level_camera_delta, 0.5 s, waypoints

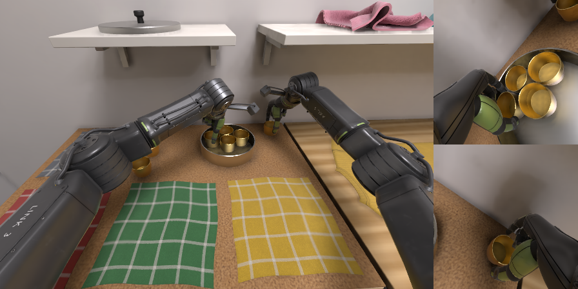R 217 382 617, -5 100 -1, -6 0 100, 48, tips 15 4 124, 15 90 125, 6 44 74, -10 40 66, -22 39 59. L -9 375 535, -17 98 2, -8 1 -100, 33, tips 16 -14 124, 14 -79 125, 6 -45 63, -10 -43 56, -22 -42 51. Base. Head -3 38. Camera 1223, 0 62 79, 100 0 0

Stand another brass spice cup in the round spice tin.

R500500500500500500499t500500500i500500500m500500500r500500499l500500500 L500500500500500500508t500506500i500495500m500500500r500500500l501500500 B500500500
